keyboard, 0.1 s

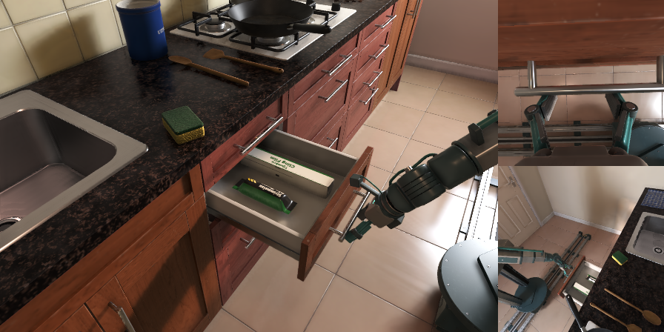R 258 698 571, -38 88 26, 57 0 82, 76. Base. Camera 714, -2 65 76, 100 3 0

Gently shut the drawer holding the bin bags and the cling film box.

> a15 w11 i1 j1
